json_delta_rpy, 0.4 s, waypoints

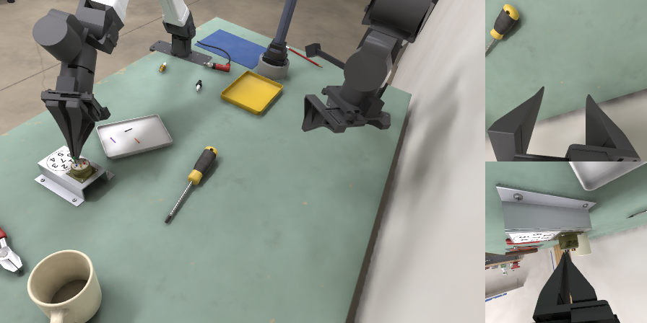R 638 -237 76, 79 34 -51, -39 92 0, 3. L 428 182 166, 10 -4 -99, -64 76 -10, 75. Camera 974 135 555, -69 -12 -71, -32 94 15

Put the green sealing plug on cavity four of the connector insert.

{"right": {"position": {"x": 0.0, "y": 0.0, "z": -1.1}, "rotation": {"roll": 0.0, "pitch": -0.1, "yaw": 0.0}, "grip": 0.23}, "left": {"position": {"x": -0.2, "y": -0.2, "z": 0.1}}}
